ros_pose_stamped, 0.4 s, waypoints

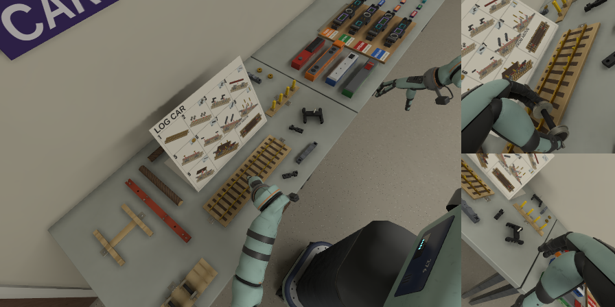R 337 -449 1057, 0 0 -100, 100 0 0, 81, tips 13 -10 103, 18 89 104, 3 90 105. L 514 51 920, -1 0 -100, -90 44 1, 48, tips 13 -8 105, 20 -69 105, 6 -69 105. Base. Camera 361 311 1711, 35 -35 -87, -76 -65 -4
right_pose: {position: {x: 0.3368, y: -0.4486, z: 1.0568}, orientation: {x: -0.707, y: -0.707, z: 0.001, w: 0.001}}
right_gripper: {position: 0.0806}
right_thumb: {thumb_x: 0.0126, thumb_y: -0.0103, thumb_z: 0.1033}
right_index: {index_x: 0.0178, index_y: 0.0890, index_z: 0.1043}
right_middle: {middle_x: 0.0034, middle_y: 0.0896, middle_z: 0.1053}
left_pose: {position: {x: 0.5139, y: 0.0514, z: 0.9202}, orientation: {x: 0.528, y: -0.849, z: -0.002, w: 0.004}}
left_gripper: {position: 0.0483}
left_thumb: {thumb_x: 0.0134, thumb_y: -0.0082, thumb_z: 0.1049}
left_index: {index_x: 0.0200, index_y: -0.0691, index_z: 0.1052}
left_middle: {middle_x: 0.0058, middle_y: -0.0691, middle_z: 0.1052}
base: {forward: 0.0000, left: 0.0000, turn_left: 0.000}

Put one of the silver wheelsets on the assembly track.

right_pose: {position: {x: 0.3368, y: -0.4487, z: 1.0567}, orientation: {x: -0.707, y: -0.707, z: 0.000, w: 0.002}}
left_pose: {position: {x: 0.5678, y: -0.0860, z: 0.9246}, orientation: {x: 0.665, y: -0.747, z: 0.000, w: 0.001}}
left_gripper: {position: 0.0337}
left_thumb: {thumb_x: 0.0145, thumb_y: -0.0223, thumb_z: 0.1038}
left_index: {index_x: 0.0193, index_y: -0.0627, index_z: 0.1054}
left_middle: {middle_x: 0.0047, middle_y: -0.0636, middle_z: 0.1044}
